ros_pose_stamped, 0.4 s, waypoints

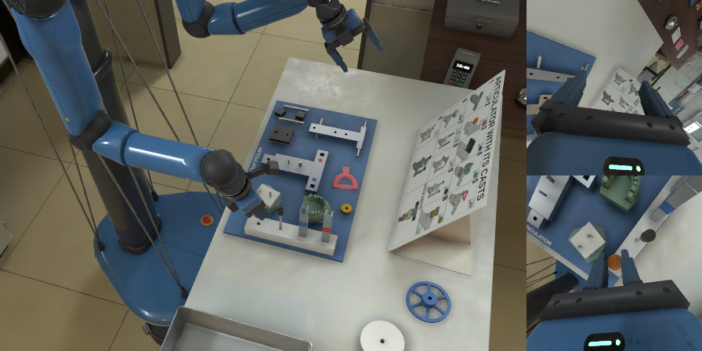R 449 -154 84, 24 31 -92, 79 -62 0, 26. L 540 321 204, 56 13 -82, 72 42 56, 94. Base. Camera 769 -831 1157, -26 56 -78, 92 39 -2
right_pose: {position: {x: 0.4488, y: -0.1543, z: 0.0837}, orientation: {x: -0.881, y: -0.429, z: -0.180, w: 0.088}}
right_gripper: {position: 0.0259}
left_pose: {position: {x: 0.5402, y: 0.3211, z: 0.2036}, orientation: {x: 0.495, y: 0.815, z: 0.211, w: 0.214}}
left_gripper: {position: 0.0940}
base: {forward: 0.0000, left: 0.0000, turn_left: 0.000}

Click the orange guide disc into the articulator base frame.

right_pose: {position: {x: 0.4100, y: -0.0230, z: 0.1027}, orientation: {x: -0.798, y: -0.569, z: -0.160, w: 0.114}}
right_gripper: {position: 0.0166}
left_pose: {position: {x: 0.5399, y: 0.3223, z: 0.2034}, orientation: {x: 0.495, y: 0.815, z: 0.211, w: 0.214}}
base: {forward: -0.0001, left: 0.0000, turn_left: 0.000}
